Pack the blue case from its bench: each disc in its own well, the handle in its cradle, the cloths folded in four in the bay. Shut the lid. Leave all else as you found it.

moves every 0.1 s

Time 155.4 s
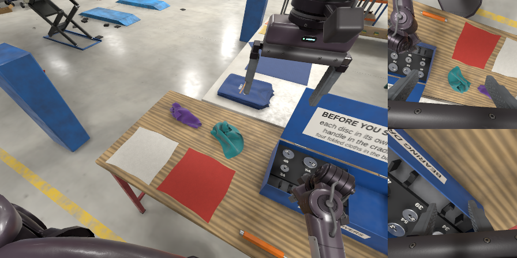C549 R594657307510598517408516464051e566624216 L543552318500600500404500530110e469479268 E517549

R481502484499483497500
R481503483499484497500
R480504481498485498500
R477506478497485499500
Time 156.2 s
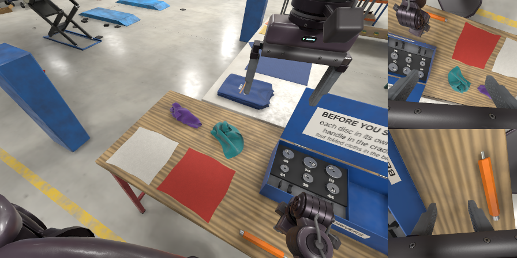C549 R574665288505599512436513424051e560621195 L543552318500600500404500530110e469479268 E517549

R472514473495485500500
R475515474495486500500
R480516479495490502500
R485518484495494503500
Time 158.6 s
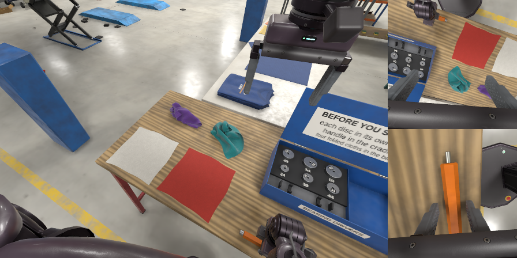C549 R563685276500600500453500412044e554618187 L543552318500600500404500530110e470479268 E517549

R499505499
hold
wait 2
R499500499500500500475
hold
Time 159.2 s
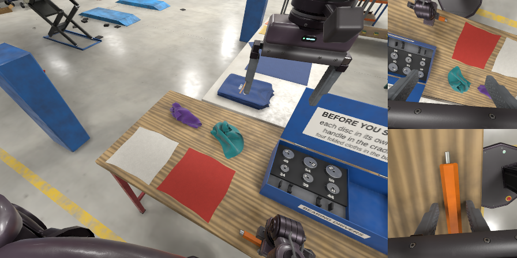C549 R563686276500600500453500412044e553618187 L543552318500600500404500530110e470479268 E517549

R499499500
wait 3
R499499499500500500492
hold
hold
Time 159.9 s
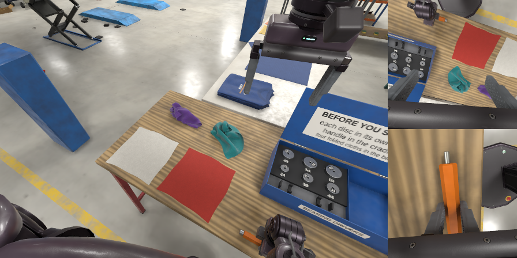C549 R563686276500600500453500412024e553618187 L543552318500600500404500530110e470479268 E517549

R499492499
R500484500
R503477503501501499500
R507471508502501498500
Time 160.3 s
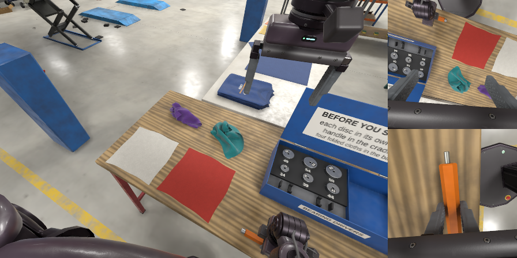C549 R564680277500600501452501412024e556618187 L543552318500600500404500530110e470479268 E517549

R514468515505500498500
R521468522507500497500
R524467525507500496500
R526467526507500495500
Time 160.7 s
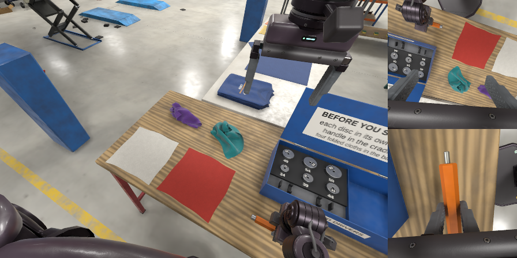C549 R572666286505599510452511413024e559620191 L543552318500600500404500530110e470479268 E517549

R527472526507500496500
R530477527506500497500
R533485527
R534492527499501500500
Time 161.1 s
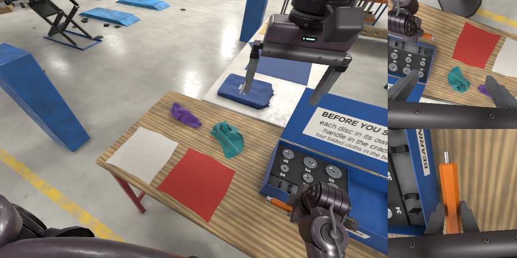C549 R586656298509598517453519414024e560623203 L543552318500600500404500530110e469479268 E517549

R535497527498501501500
R536499526498500501500
R535501525498500501500
R530503522497500501500
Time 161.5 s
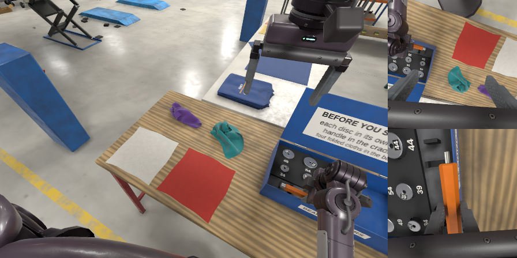C549 R602656309506599513452515414024e562624222 L543552318500600500404500530110e469479267 E517549

R519508514494500502500
R509512505492500504500
R502512501493500504500
R499509500495500503500
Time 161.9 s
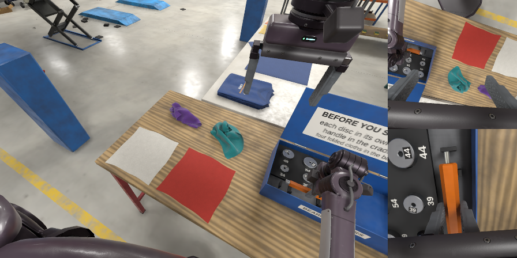C549 R608662313501600503452503413024e566622232 L543552318500600500404500530110e469479267 E517549

R499504499497500501500
hold
hold
hold
hold
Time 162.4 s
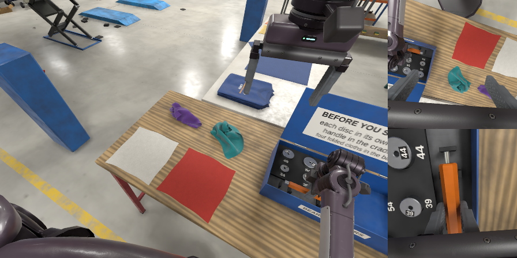C549 R608663314500600500452500412024e567621234 L543552318500600500404500530110e469479267 E517549

R498502500
R499505500
R499506499
R499505499
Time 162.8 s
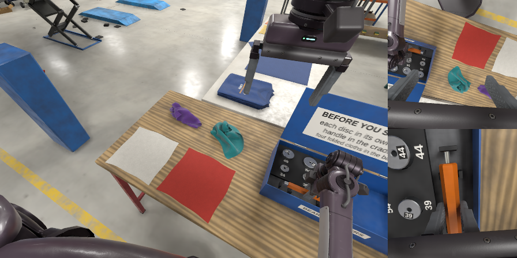C549 R608665314500600500452500412024e567621234 L543552318500600500404500530110e469479267 E517549

R498504499
R498504499
R499505499
R499504499
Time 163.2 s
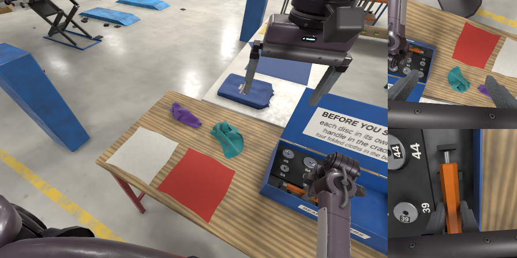C549 R608668314500600500452500412024e566622234 L543552318500600500404500530110e469479268 E517549

hold
hold
hold
hold
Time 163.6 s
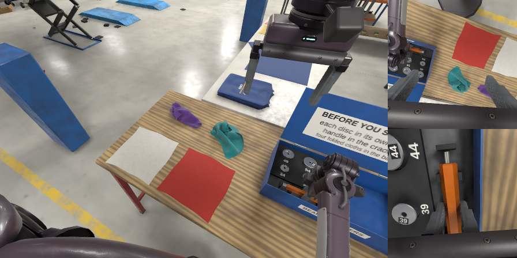C549 R608669314499600500452500412024e566622234 L543552318500600500404500530110e469479268 E517549

R500500500500500500510
R500500500500500500508
hold
hold
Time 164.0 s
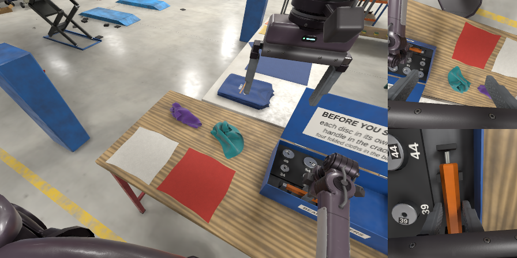C549 R608669314499600500452499413033e567622234 L543552318500600500404500530110e469479268 E517549

hold
hold
hold
hold
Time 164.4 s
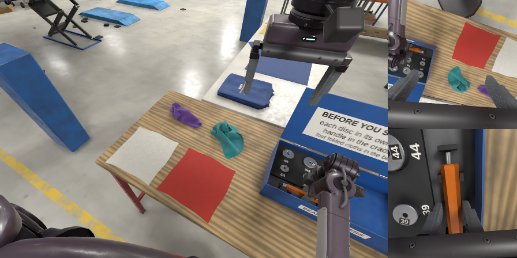C549 R608669314499600500452500412032e566622234 L543552318500600500404500530110e469479267 E517549

hold
hold
hold
R499492499
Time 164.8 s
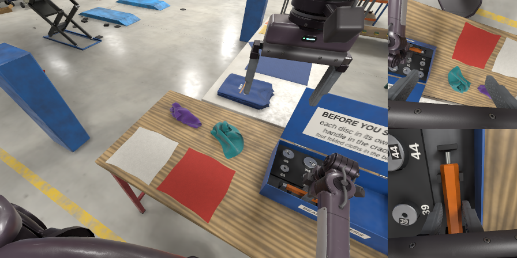C549 R608669314499600500452499413032e566622234 L543552318500600500404500530110e469479267 E517549

R498485499501500499503
R496480499
R493479498503500498500
R488480497507500496500
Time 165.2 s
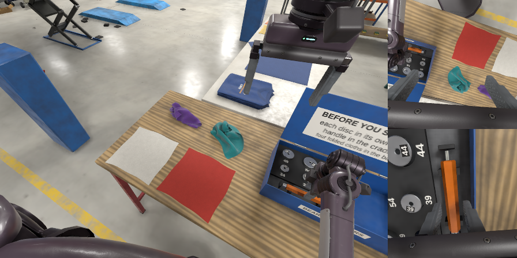C549 R606660313502600504452504413035e566622232 L543552318500600500404500530110e469479267 E517549

R482483495510500494500e493505476
R480485494512500494500e493504472
R481486494511500494500e493503473
R485488496509500495500e495501480
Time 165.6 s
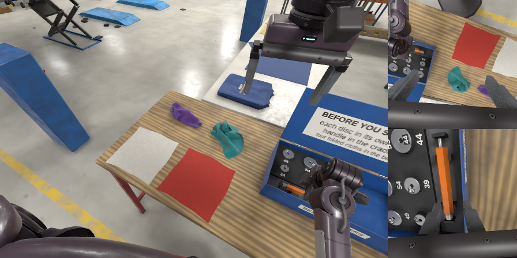C549 R599654311511597520453523415035e563624220 L543552318500600500404500530110e469479268 E517549

R490492498506500497500e498500487
R495496499
hold
R499500500500500500500
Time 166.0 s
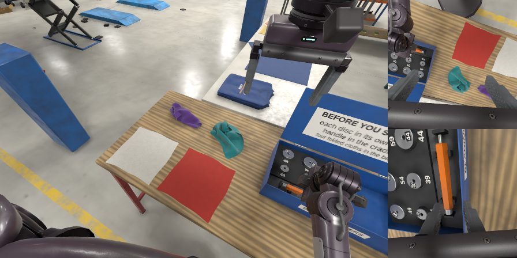C549 R597653311513596524453527416035e563624216 L543552318500600500404500530110e469479268 E517549

hold
R498499498 B500501500
B501507496
B503519488
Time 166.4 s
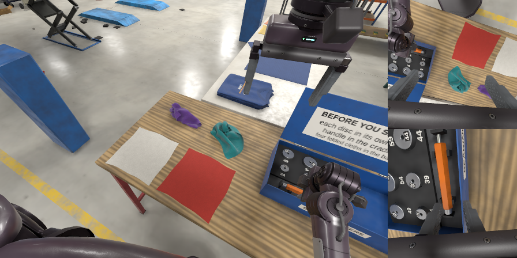C549 R596653311513596524453527416035e562624216 L542552318499600500404499530110e469479268 E517549

B506532480
B508544474
B509552469
B510556466
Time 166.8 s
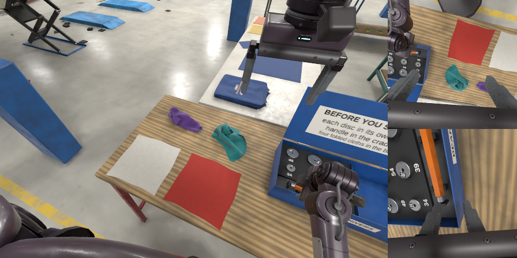C549 R596653311513596524453527416035e566624215 L542552319500600500404500529110e470479266 E517549

B510556466
B510553467
B509546471
B507537477
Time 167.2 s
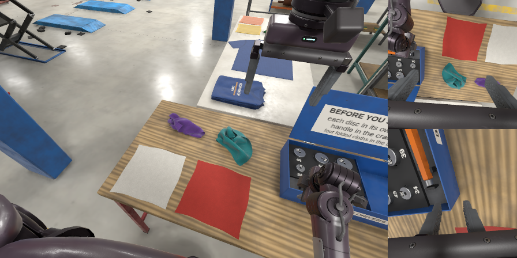C549 R598653311513596524453527416035e566624215 L543552318500600500404500530110e472479266 E517549

B504525484
B502512492
hold
hold
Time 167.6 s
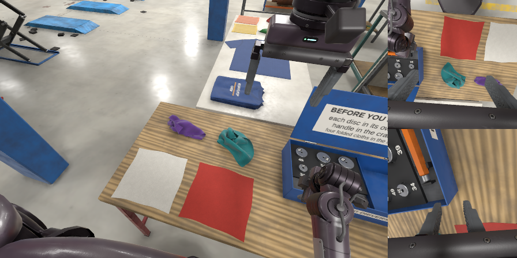C549 R598653311513596524453527416035e563624215 L543552318500600500404500530110e470479267 E517549

hold
hold
hold
hold
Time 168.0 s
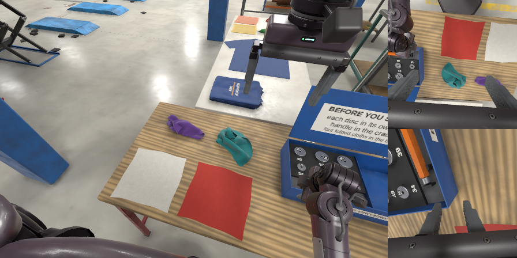C549 R597653311513596524453527416035e562624216 L543552318500600500404500530110e469479268 E517549

hold
hold
hold
hold
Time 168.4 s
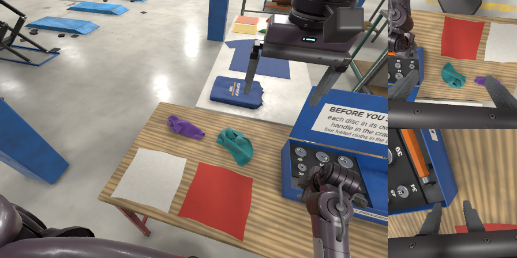C549 R597653311513596524453527416035e562624216 L543552318500600500404500530110e469479268 E517549

E488505
E465515
E442525
E434528
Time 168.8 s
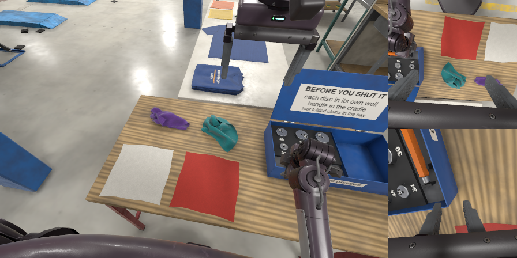C553 R583651326509596526467527410035e564623226 L528551325500600500401500514110e464478263 E508553

E448522
hold
hold
hold
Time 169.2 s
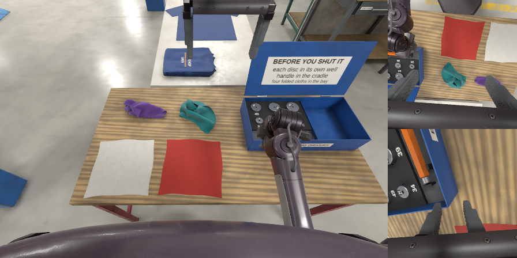C556 R569650338505596527480527406035e564622236 L515550328500600500400500500110e459476259 E500556

hold
hold
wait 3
L499500498500499499500
L500500496499498499500
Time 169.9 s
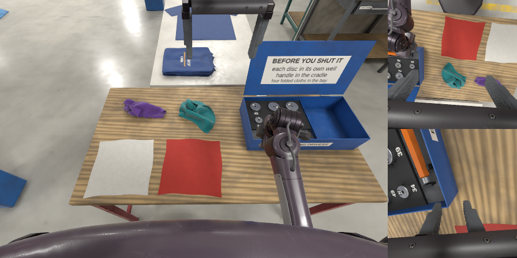C556 R569650338505596527480527406035e564622236 L515550328501600499400501499110e459476259 E500556

L502500495499498498500
L503500494498497498500
L504501493498495497500
L505501492497494497500
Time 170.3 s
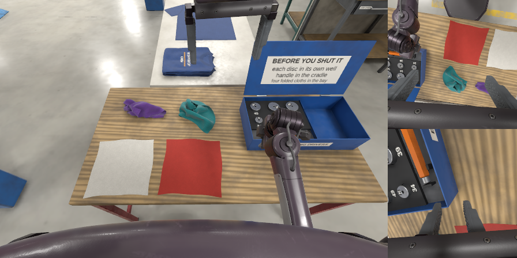C556 R569650338505596527480527406035e564622236 L517550326504600497400504493110e457477260 E500556

L506501490496493496500
L507501488496492495500e492501506
L508500487495491495500
L508498485495490495500
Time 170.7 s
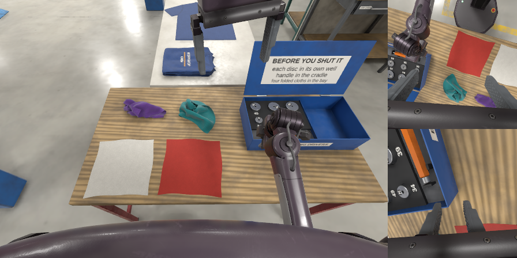C556 R569650338505596527480527406035e564622236 L521551321512599491403510479110e453477263 E500556

L509498484494490495500
L510497483493489495500e487503510
L511495483492487494500e486504510
L511493481491486494500e483505511
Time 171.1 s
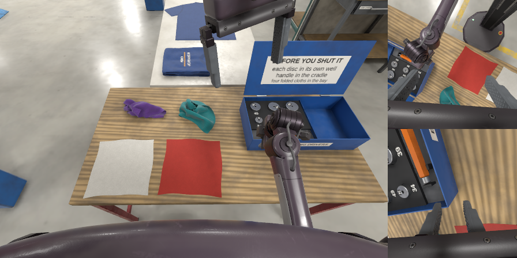C556 R569650338505596527480527406035e564621236 L526549314522596483409514460110e446478266 E500556

L510492480489486494500e482506512
L510489479489486494500e481507512
L509487478488485494500e480508512
L508484478487484494500e479509512
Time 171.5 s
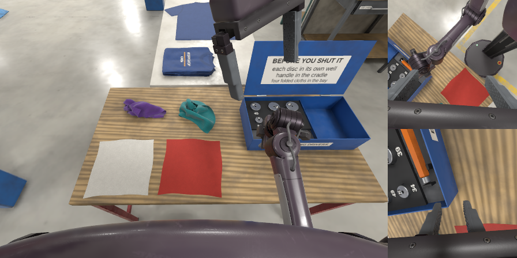C556 R569650338505596527480527406035e564621236 L531544305535589473422512438110e438480270 E500556

L508481478485484495500e478510513
L510480477483484494500e478513516
L518483480482484491500
L527490487483486488500
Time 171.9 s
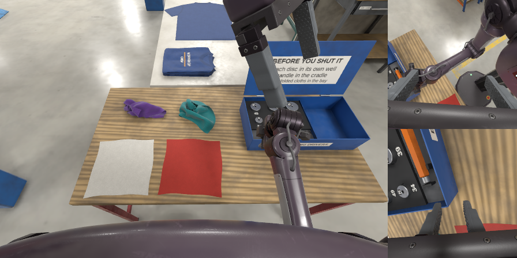C556 R569650338505596527480527406035e564622237 L538537297553576462440501420110e428486277 E500556

L533495495485489485500
L535494499485489484500
L533490501483488484500e496537533
L529486503482487483500e495541532
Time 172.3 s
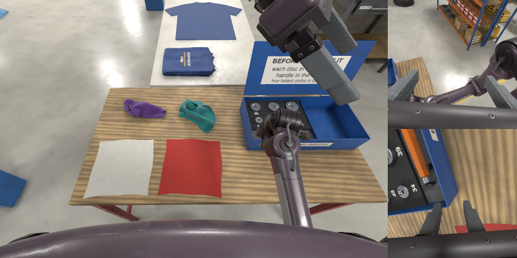C556 R569650338505596527480527406035e564621236 L553533297575551458455492411110e426499291 E500556

L525483507481486483500e495542528
L521479513479485483500e495544525
L516478519477484484500e495546522
L511478526476484484500e495547518
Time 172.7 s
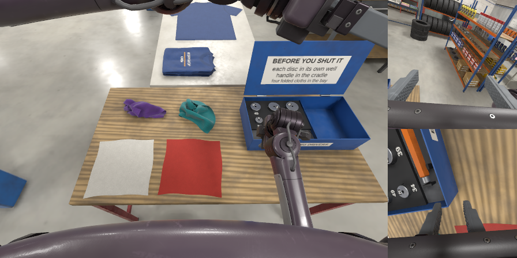C556 R569650338505596527480527406035e564622236 L562524304593517466472470409110e423518302 E500556

L506479532475483484500e496550515
L500482539474482485500e495550511
L493485544473482485500e496549507
L488491548473481486500e496551504
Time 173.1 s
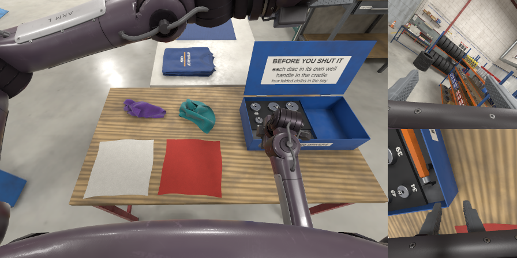C556 R569650338505596527480527406035e564622236 L562517323599486493486440422110e421539306 E500556

L488500550476480487500e501552501
L490510549480478489500e506549499
L491519547483476491500e510550496
L487527546483476494500e512550493
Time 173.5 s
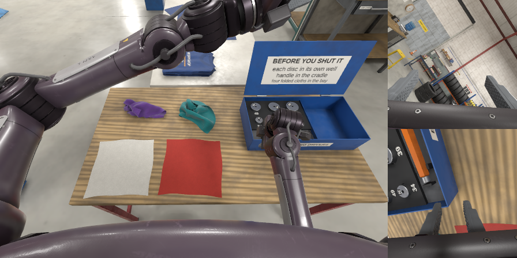C556 R569650337505596527480527406035e564622236 L557523346591475532498419441110e423561306 E500556

L482535544482476497500e512549489
L476542542481475499500e512547485
L471549539479476501500e512545482
L467557533478477503500e511543479
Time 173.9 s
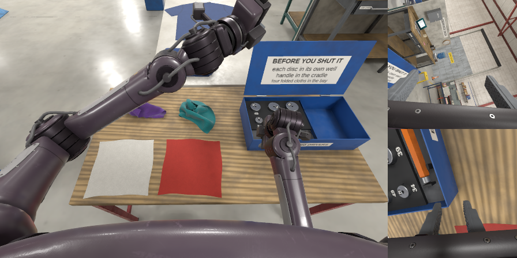C556 R569650338505596527480527406035e564621236 L545544365572491568515405472110e427582299 E500556

L464563527478478505500e511541476
L462568520477479506500e511538473
L460573512476481506500e510535472
L458578506475483505500e506531470
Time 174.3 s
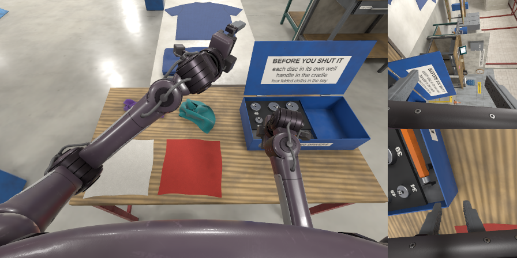C556 R569650338505596527480527406035e564621236 L528575373548525584525404514110e431599287 E500556

L456584502474484503500e502527468
L455587497474484500500e499523468
L455587491476484500500e497521468
L456584483477484501500
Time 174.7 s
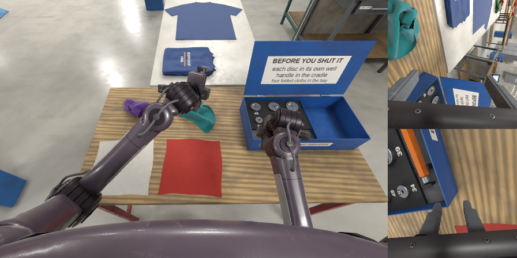C556 R569650338505596527480527406035e564621236 L508614371527557577518418554110e430610272 E500556

L458579476478485501500
L459574470479486502500
L460569466480487502500
L462562464481486502500
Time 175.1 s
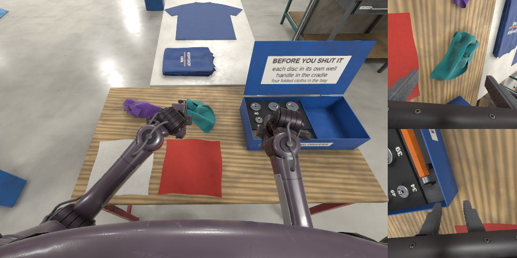C556 R569650338505596527480527406035e564621236 L490647358511580559505440580110e428616257 E500556

L462550467482484502500
L464526481486482499500
L472500498491482496500
L478487506494483495500
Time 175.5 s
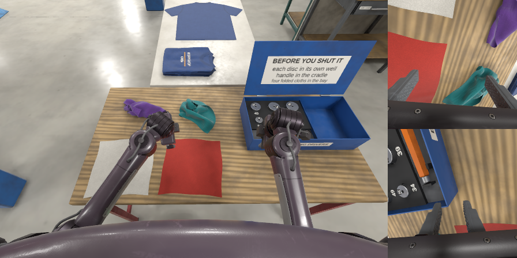C556 R569650338505596527480527406035e564622237 L476655352500589545480456588110e431619249 E500556

L482485507496485495500
L484487505496486495500
L486490502496488496500
L488492500496490496500
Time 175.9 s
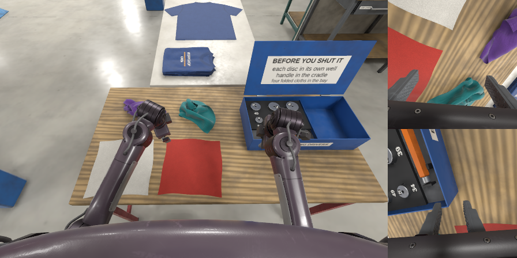C556 R569650338505596527480527406035e564621236 L469651354499592538460464585110e438620250 E500556

L490494499497492496500
L492495498498493497500
L493497498498495498500
L495498499498496498500
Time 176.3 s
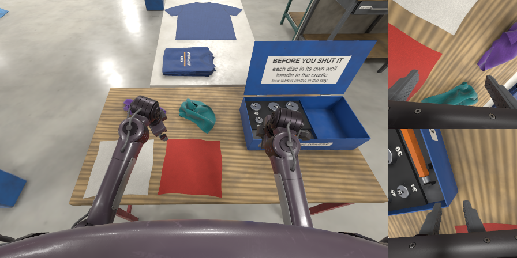C556 R569650338505596527480527406035e564621236 L466649354500594535451470581110e441620250 E500556

L498498499
hold
hold
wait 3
L499499498
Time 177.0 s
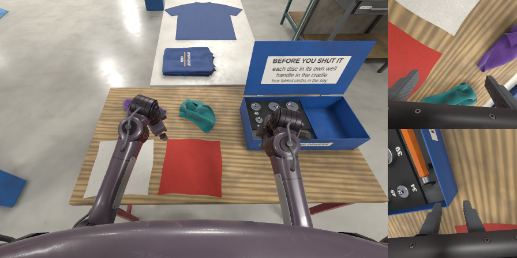C556 R569650338505596527480527406035e564621236 L466649354500594534450470581110e442620250 E500556

hold
hold
hold
R493501501499499500500 L501502499499502501460
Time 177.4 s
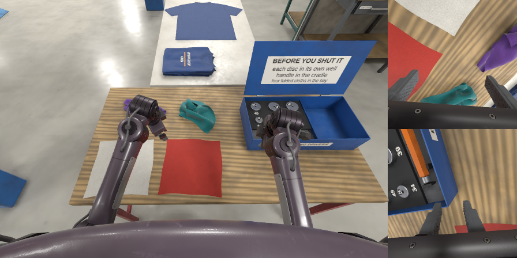C556 R568650338505596527480527406035e564622237 L465649354500594534450470581110e442620250 E500556

R485504504498498500500 L502506499497505501460
R475507507498497500500 L504510499495508501460
R467509509497496501500 L505513499494511502500
R461510511496495501500 L506514499494513503500
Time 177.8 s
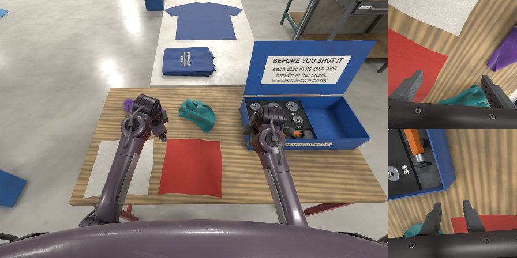C556 R556654342503597522485523404035e564621241 L467654354501596526463476590088e445620253 E500556

R458511512495494501500 L506515499493513503460
R458513511495494501500 L506516498493513503460
R460515510495495501500 L506515498493514503467
R466517509495496501500 L506515498493514503500
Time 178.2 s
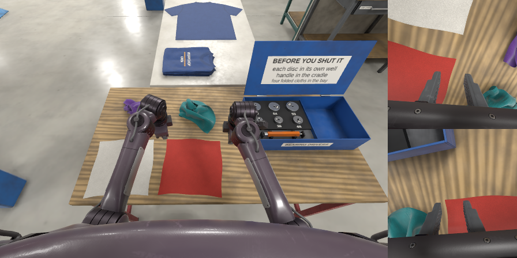C556 R539661347501599514493514401035e560620251 L470661353501599515484485598034e449619257 E500556

R474520507495497501500 L505515499493513502500
R481523505494499501500 L505518498493511502500
R485525504494500500500 L506522498494509501500
R488525503494500500500 L506526498495507501500
